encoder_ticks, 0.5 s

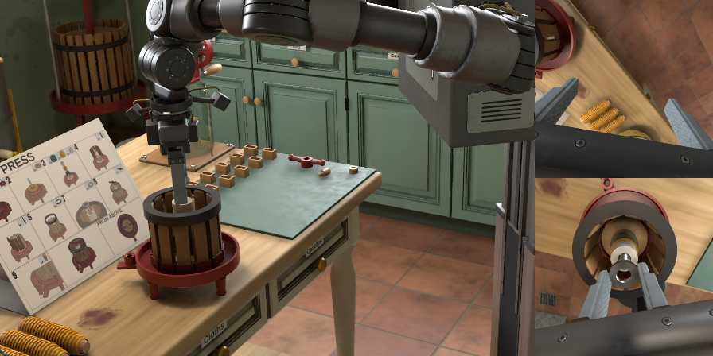R joints 100 8 -115 75 -69 16 -12, 595 -108 236, 0 0 -100, -17 -99 0, 35. L joints 110 14 -113 80 -76 22 155, 594 151 331, 0 0 -100, 0 100 0, 110. Torso joints 850. Base. Camera 573 1552 916, -8 -92 -39, -99 12 -6
3189,2134,736,2900,1262,2229,1911,35,3299,2203,765,2953,1185,2301,3809,110,850,0,0,2048

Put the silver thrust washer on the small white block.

3168,2125,725,2882,1272,2217,1904,0,3299,2204,765,2954,1185,2301,3810,110,850,0,0,2048
